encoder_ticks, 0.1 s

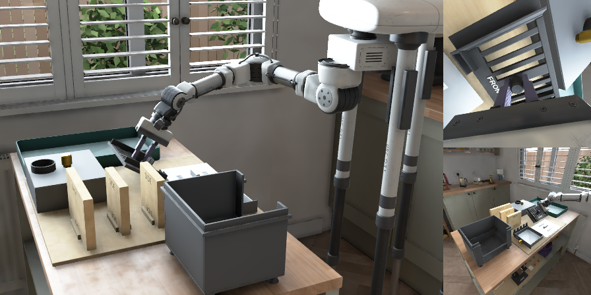R joints 69 95 -99 100 -101 50 -54, 848 -151 86, 54 9 -84, 84 -1 54, 24. Torso joints 622. Base. Camera 981 1533 711, -22 -92 -33, -97 23 1
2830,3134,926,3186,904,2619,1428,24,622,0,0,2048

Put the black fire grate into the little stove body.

2837,3141,934,3197,906,2619,1434,0,622,0,0,2048
